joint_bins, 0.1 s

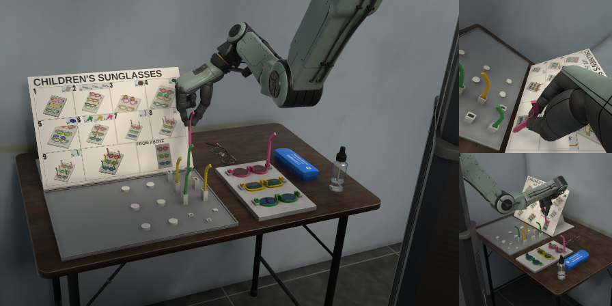R joints 53 28 71 42 -93 -85, 528 -360 168, 9 2 -100, 81 58 8, 0, tips 19 48 148, 22 65 150, 8 54 76, -13 52 68. Torso joints 725. Base. Camera 8 897 722, 27 -86 -43, -94 -33 6

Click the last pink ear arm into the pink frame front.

136 128 124 128 125 120 0 128 128 128 128 128 128 128 128 128 128 128 128 128 128 128 128
